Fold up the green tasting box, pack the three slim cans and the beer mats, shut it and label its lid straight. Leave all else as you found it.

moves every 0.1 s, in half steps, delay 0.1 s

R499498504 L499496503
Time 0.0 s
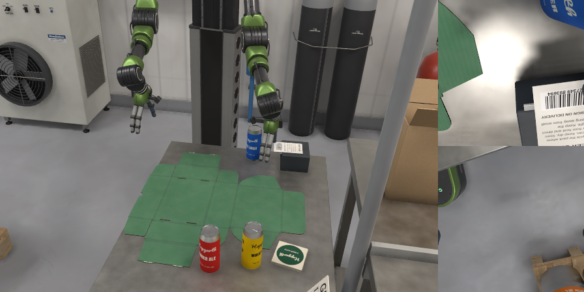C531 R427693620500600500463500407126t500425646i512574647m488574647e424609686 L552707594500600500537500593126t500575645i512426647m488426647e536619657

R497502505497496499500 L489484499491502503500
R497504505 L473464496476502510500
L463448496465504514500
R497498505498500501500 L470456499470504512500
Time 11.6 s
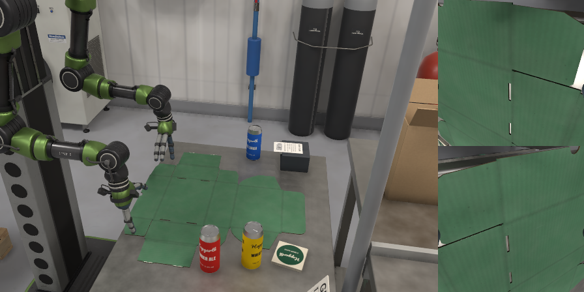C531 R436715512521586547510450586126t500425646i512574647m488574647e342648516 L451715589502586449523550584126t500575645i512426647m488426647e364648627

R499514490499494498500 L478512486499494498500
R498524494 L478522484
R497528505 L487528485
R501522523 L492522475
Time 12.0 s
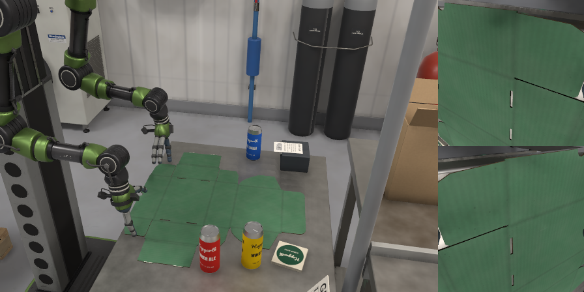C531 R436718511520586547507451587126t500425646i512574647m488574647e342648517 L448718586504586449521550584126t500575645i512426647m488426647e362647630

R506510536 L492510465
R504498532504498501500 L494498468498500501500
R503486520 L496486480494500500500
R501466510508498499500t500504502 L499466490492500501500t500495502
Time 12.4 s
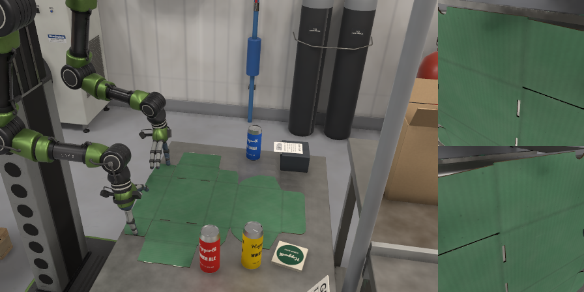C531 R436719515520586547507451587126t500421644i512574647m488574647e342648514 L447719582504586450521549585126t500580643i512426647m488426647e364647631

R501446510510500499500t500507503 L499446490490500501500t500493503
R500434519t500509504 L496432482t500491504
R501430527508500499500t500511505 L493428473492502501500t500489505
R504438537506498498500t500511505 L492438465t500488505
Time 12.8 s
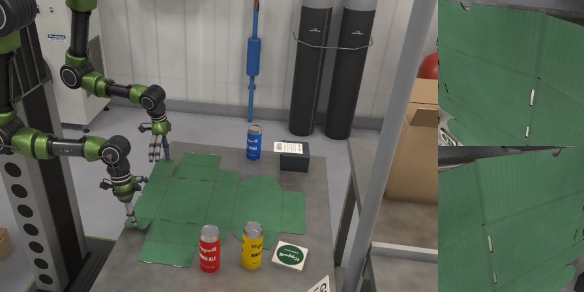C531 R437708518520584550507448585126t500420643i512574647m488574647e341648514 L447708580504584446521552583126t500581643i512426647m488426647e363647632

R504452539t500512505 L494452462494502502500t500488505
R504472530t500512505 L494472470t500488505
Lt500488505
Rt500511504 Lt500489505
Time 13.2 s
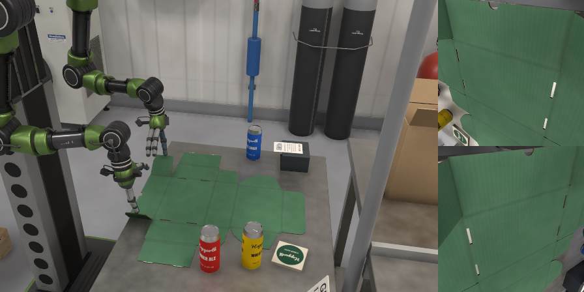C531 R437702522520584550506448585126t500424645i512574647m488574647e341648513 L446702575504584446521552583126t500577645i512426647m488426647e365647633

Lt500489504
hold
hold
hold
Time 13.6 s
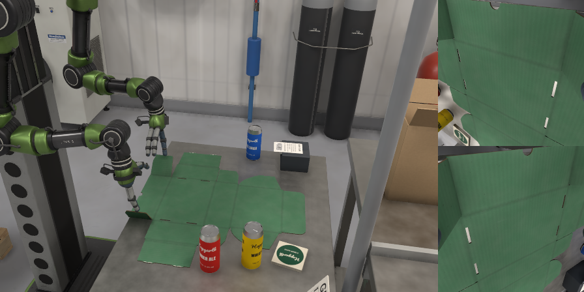C531 R437701522520585549506449586126t500426646i512574647m488574647e341648512 L446701575504584447521552583126t500574646i512426647m488426647e365648633

R496500476 L504500524t500492503
R491500446 L509500554
R487522424504500501500t500505502 L513520576496500501500t500495502
R487548424500502500500t500495498 L511546578500498500500t500505498
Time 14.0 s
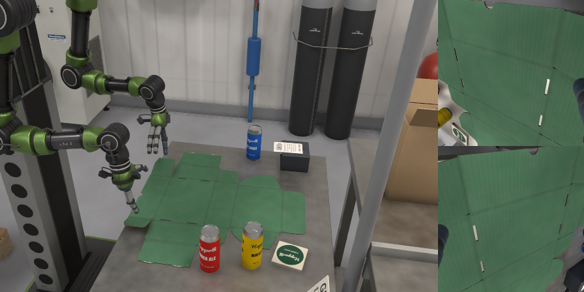C531 R437702517520584551506447585124t500433648i512574647m488574647e341648514 L447702581503584445521553582124t500567649i512426647m488426647e363647632

R491572446t500492497 L506574557t500508497
R494578475 L503582528t500508497
R499564503 L499566498502500499500
R503540520 L496540480
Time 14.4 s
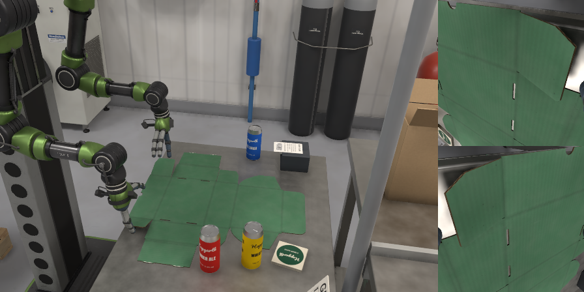C531 R435715508520584551506447585126t500426646i512574647m488574647e343648519 L448715589503584445520553582126t500574646i512426647m488426647e361647627

R503510527502498499500 L495508472497502499500
R503484528508498497500 L493484473492502501500
R501466529514500497500 L494464470486500503500
R506454532520504497500 L494454468480496504500
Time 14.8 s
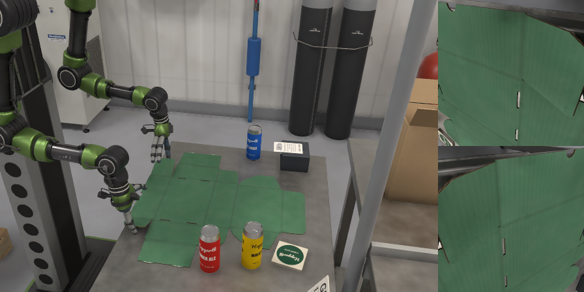C531 R436715513520582553505445583126t500425646i512574647m488574647e343648517 L448715585503582443521555581126t500575646i512426647m488426647e361647629

R514446535528518503500 L504446461474482511500
R528442539536534507500 L513444456468466517500
R537448540539552515500 L523448450468448525500
R546460542539564521500 L529460448470436531500t500498501
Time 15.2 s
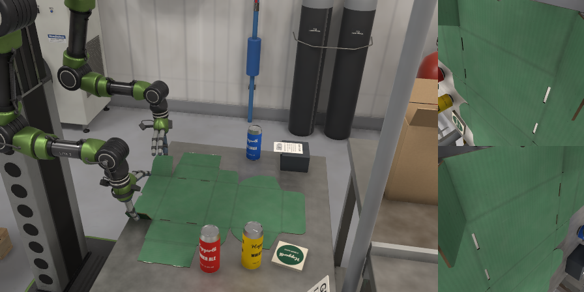C531 R440704520529571564521430568126t500424645i512574647m488574647e344648517 L449705576507571430502570571126t500576645i512426647m488426647e363647628

R547474539536570526500 L532474449474430536500
R544488538531570530500 L530488450478428537500
R540504544525566530500 L524506446485434537500
R535520549519556525500t500502501 L518522439491444530500
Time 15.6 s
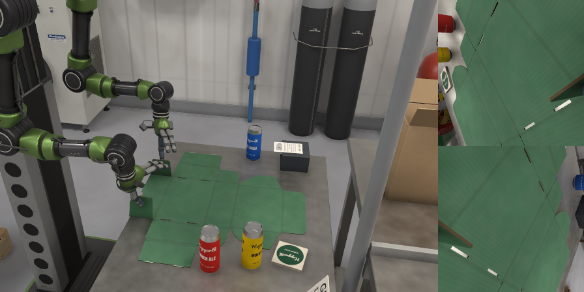C531 R448701526543565562553426541126t500424645i512574647m488574647e348649516 L455701568522565427463575555126t500576645i512426647m488426647e367649627

R523542545512538517500 L509540451494464521500t500498500
R512556530 L502554468
R502560512 L499558490t500498500
R498552501 L498552501
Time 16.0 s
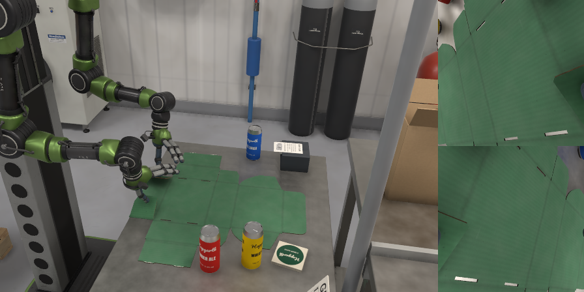C531 R452710533549566557567430523126t500426646i512574647m488574647e351650513 L457710560529566431444570543126t500573646i512426647m488426647e373650627

R497534497 L497534505
R497508497 L497510503t500502500
R498468501499498496500 L498468501501502496500
R497428497497492491500t500496499 L497428503501506491500t500505499
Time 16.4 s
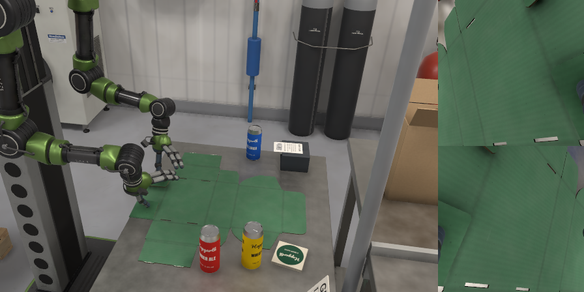C531 R451713533549566557568430524126t500429647i512574647m488574647e352650513 L456713561529566431444570544126t500571647i512426647m488426647e373650627

R484402482493480479500t500496499 L491400522501518478500t500504499
R468402462487468468500t500497499 L484400546504532467500t500502499
R470416447482460464500t500499499 L489416561506542460500
R489434441476454466500t500501500 L506434561510546461500t500499500
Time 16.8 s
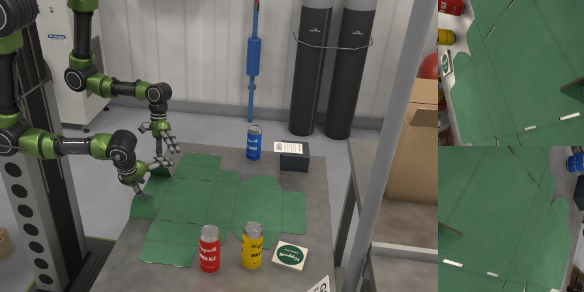C531 R449698529550563560554424535126t500424646i512574647m488574647e346649514 L455697566528563428460576551126t500576645i512426647m488426647e367649629

R530462437471454476500 L546462550519546468500
R574488437468454485500 L588488536528546476500
R612514437463454496500 L628514523535546484500
R636528440459454503500 L648530514539544489500
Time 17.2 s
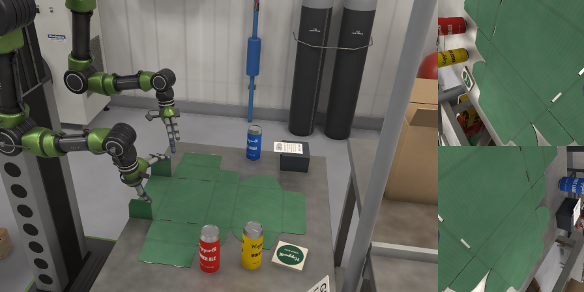C531 R454691518541567562529426561126t500425646i512574647m488574647e351650516 L463691574520567429491574567126t500575645i512426647m488426647e369649625

R644538444458458506500 L655538509539542491500
R639544447461462504500 L646544508538538494500
R621556451470470504500 L629556508532530494500
R604568457477480501500 L613568509523520494500
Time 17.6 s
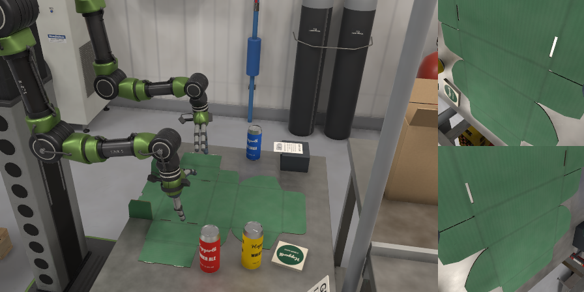C531 R482700506522583552511445583126t500425646i512574647m488574647e386650508 L493700576505583444516555582126t500575645i512426647m488426647e404650616

R583578464485490501500 L591578508513510496500
R564578470 L570578508
R538556481497500499500 L542556505
hold
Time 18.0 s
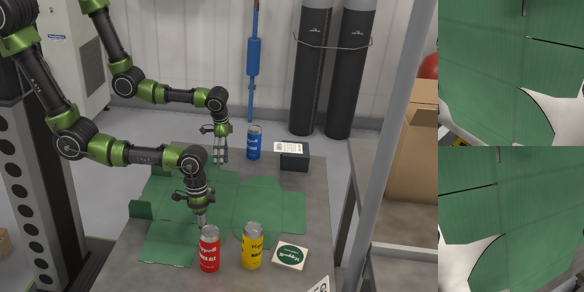C531 R494712501519586548507450587126t500425646i512574647m488574647e399646506 L507713578503586449521550584126t500575645i512426647m488426647e416647613

hold
hold
hold
hold
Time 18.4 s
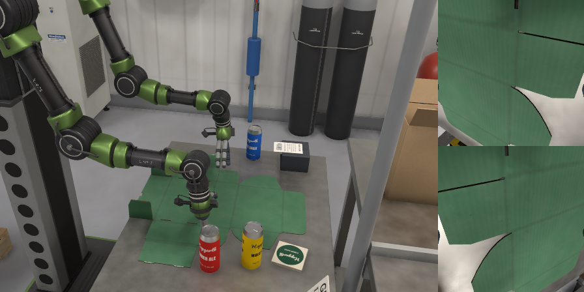C531 R495714500520586547507451587126t500425646i512574647m488574647e401645505 L508714578504586449520549584126t500575645i512426647m488426647e418646612

hold
L500500500
L503502501
hold
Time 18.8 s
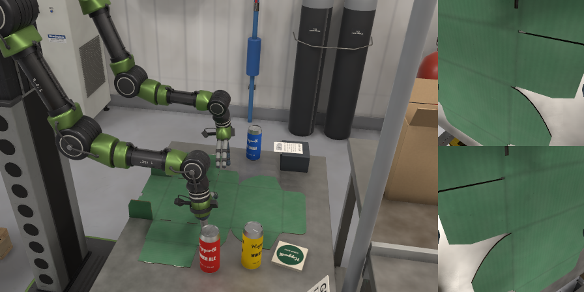C531 R495715500520586547507451587126t500425646i512574647m488574647e401645505 L508715578504586449520549585126t500575645i512426647m488426647e418646612

hold
hold
R502520506 L499520496
R504538513 L499538490
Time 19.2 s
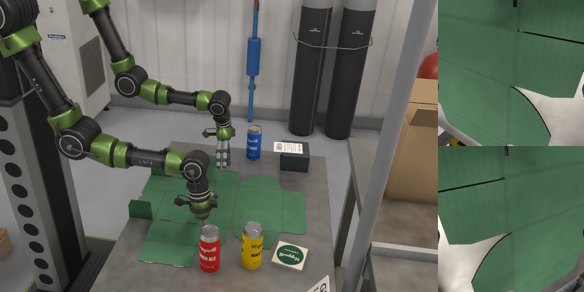C531 R495715500520586547507451587126t500425646i512574647m488574647e401645505 L508715578504586449520549584126t500575645i512426647m488426647e419646612

R508536529 L496536474
R507518540 L494516462
R503498533502500499500 L491500467498500501500
R499486522506498500500 L491488480494502502500t500496502
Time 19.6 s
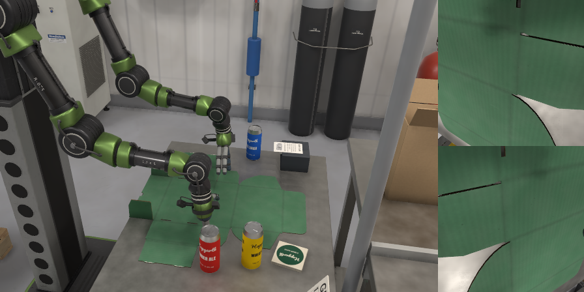C531 R497719505520586546507452587126t500422644i512574647m488574647e403644506 L508719574505586450520548585126t500579644i512426647m488426647e420645611

R499466509508498499500t500504502 L495468491491502503500t500495502
R499446511510498499500t500506503 L495448491490502501500t500493503
R500432519t500508504 L494432483490500501500t500491504
R499428528508500497500t500510504 L491428473492500501500t500489505
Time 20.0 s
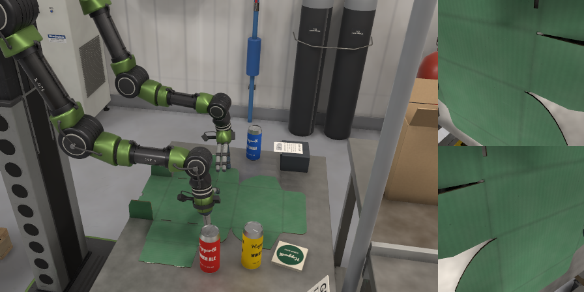C531 R497713507520585549506449586126t500419643i512574647m488574647e402645506 L508714572504585447521551583126t500581643i512426647m488426647e420646611

R502436537t500512505 L491434465t500488505
R503450539t500512505 L492450463t500487505
R502472531504498501500t500512504 L494472470t500488505
Lt500488505
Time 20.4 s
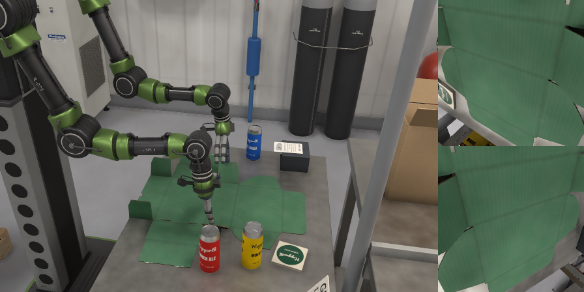C531 R498702512521584550506448585126t500423645i512574647m488574647e401645508 L507703567504584446520552583126t500577644i512426647m488426647e419646610

Rt500510504
Rt500509503 L496502495
Lt500490504
Rt500508503
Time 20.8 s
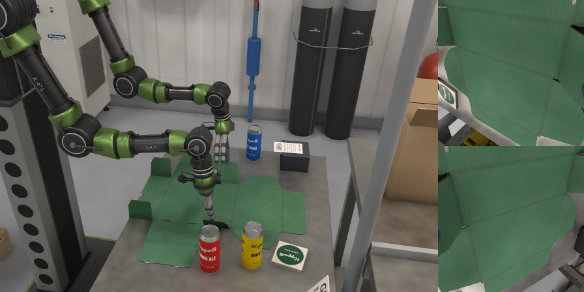C531 R498701513520584550506448585126t500426646i512574647m488574647e402645508 L507702566504584446520552583126t500575646i512426647m488426647e419646609

hold
hold
R496502489t500507503 L499502515t500492503
R491496459t500506503 L504498543
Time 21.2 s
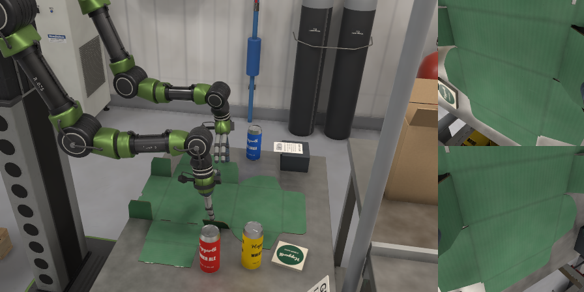C531 R498701512520584550506448585126t500426646i512574647m488574647e402645508 L507702566504584447520552583126t500574646i512426647m488426647e419646609

R486512433 L508514567t500494502
R486536420500500500500t500499500 L509536579500500500500t500502499
R487564435t500494498 L505564566t500507497
R491578461t500494497 L501580542t500507497
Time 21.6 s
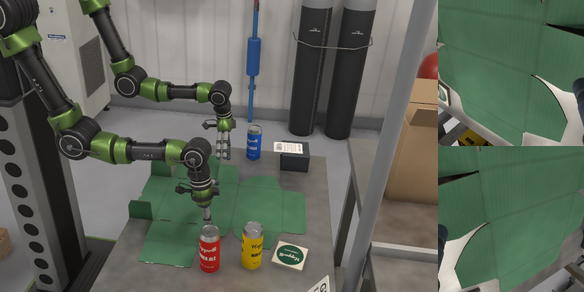C531 R496707500519584551506447585126t500430648i512574647m488574647e401645504 L508707578503584446520553583126t500570648i512426647m488426647e419646613

R495570491t500495498 L499572511t500505498
R499550515 L496550487
R503520527501500497500 L496518474497500499500
R501492529506500498500 L492492471494500500500
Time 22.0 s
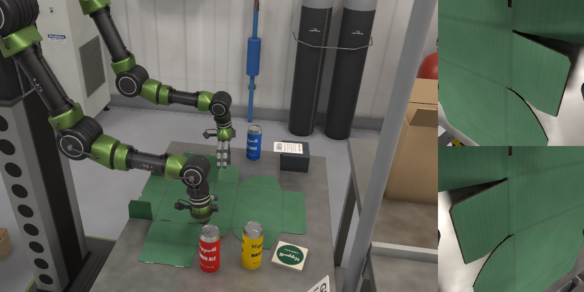C531 R496717501520584551506447585126t500425646i512574647m488574647e402645504 L508718578503584445520553582126t500575646i512426647m488426647e420646613

R501472529512500498500 L492470471488500502500
R502458531516500499500 L492458471484500503500
R511448534523512501500 L499448466477488508500
R521442537533528504500t500501500 L509442459471472514500
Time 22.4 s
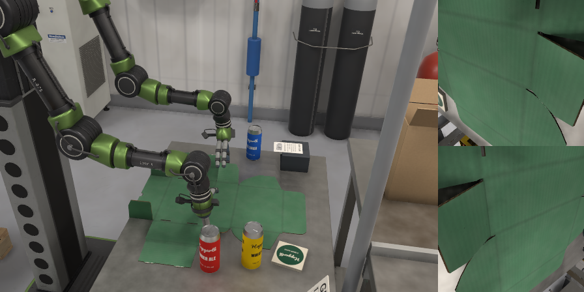C531 R497711506521579558506440580126t500423645i512574647m488574647e402645505 L508711572503579438518560578126t500576645i512426647m488426647e419646613

R533446542537546511500 L520444451467454522500
R542454543540560518500 L527454447468440530500
R546466542537568523500t500502500 L529468448472432535500
R544480538533572529500 L530482450477428537500
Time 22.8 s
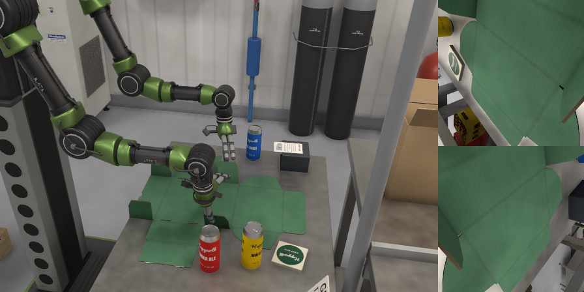C531 R503703513533568565531427561126t500424645i512574647m488574647e404644504 L511703564512568428489573567126t500576645i512426647m488426647e422645612

R539496542527568529500t500502501 L525496448482432535500t500498501
R535512549522562528500t500502501 L518512441488438534500
R527532548513544521500 L511532446494456525500
R516550537508524512500t500502501 L504550463498476513500t500498501
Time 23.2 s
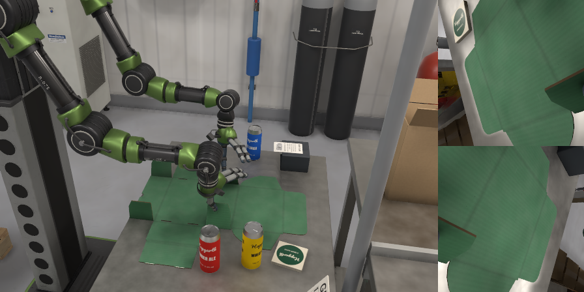C531 R511704521548566558565429527126t500425645i512574647m488574647e411641505 L517704553528566430447571545126t500575645i512426647m488426647e428642608

R506558517 L500558481
R499556504 L499556496
R497540497 L499540503
Rt500499500 L497522505
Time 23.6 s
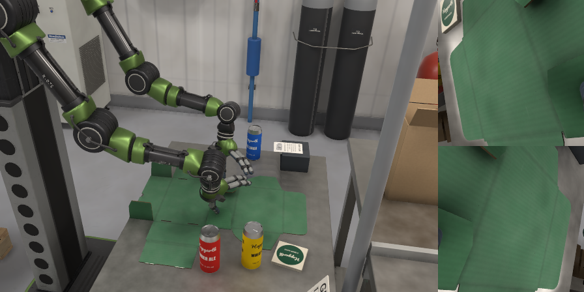C531 R512713524549566558567430524126t500427646i512574647m488574647e414639506 L517713551529566431444570543126t500573646i512426647m488426647e430641607

R495484497497500497500 L495486504499502498500t500502499
R496444499498496494500t500495498 L496446501500504494500
R490410489495486485500 L492410515501514483500t500505498
R473398471489472472500t500497499 L483396537503526470500
